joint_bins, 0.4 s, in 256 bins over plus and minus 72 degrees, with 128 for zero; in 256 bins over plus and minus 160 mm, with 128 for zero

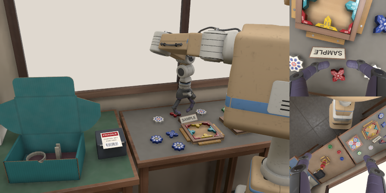R joints 156 -14 -128 67 -74 79 69, 343 -52 512, 0 0 -100, 0 100 0, 126, tips 0 -74 146, 0 74 147. L joints 75 58 -103 86 -63 -5 78, 350 439 45, -2 -3 -100, -77 64 0, 36, tips 0 27 130, 0 -26 131. Torso joints 594. Base. Camera -889 173 732, 84 33 -43, 37 -93 1

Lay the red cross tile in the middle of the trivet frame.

128 128 128 128 128 128 128 255 128 128 128 128 128 128 131 119 121 93 132 143 116 74 128 128 128 128 128 128 128 128 128 128
